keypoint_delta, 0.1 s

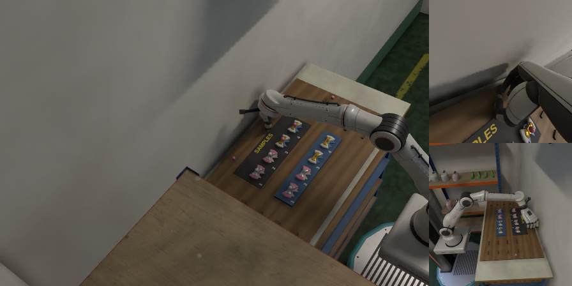R 50 1476 1238, 0 100 0, 5 0 100, 7, tips 25 46 154, 25 88 157, 9 62 105, -14 57 94, -31 55 85. Base. Camera 2332, -9 79 61, 99 12 0

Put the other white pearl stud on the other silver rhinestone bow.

R500504500t500500500i500500500m500500500r500500499l500500500
